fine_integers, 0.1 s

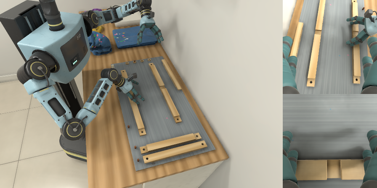R 423 25 42, 55 32 -78, 51 -86 0, 112, tips 19 -66 131, 19 66 131, -19 66 131, -19 -66 131. L 441 239 262, 35 -64 -68, -82 -57 12, 112, tips 19 66 131, 19 -66 131, -19 -66 131, -19 66 131. Base. Camera 623 -630 798, -17 64 -75, 96 26 1
42349,2485,4211,-27071,-7368,-9639,11170,1858,-6593,13112,1857,6580,13117,-1857,6646,13091,-1857,-6579,13117,44055,23861,26167,22612,-11107,8939,11170,1858,6611,13103,1857,-6616,13100,-1857,-6616,13100,-1857,6615,13100,0,0,0

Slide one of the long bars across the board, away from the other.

39751,2255,4160,-27110,-7345,-9560,11170,1858,-6583,13117,1857,6567,13123,-1857,6567,13123,-1857,-6567,13123,44067,23846,26168,22625,-11117,8950,11170,1858,6612,13103,1857,-6616,13100,-1857,-6616,13100,-1857,6616,13100,-5,-3,0
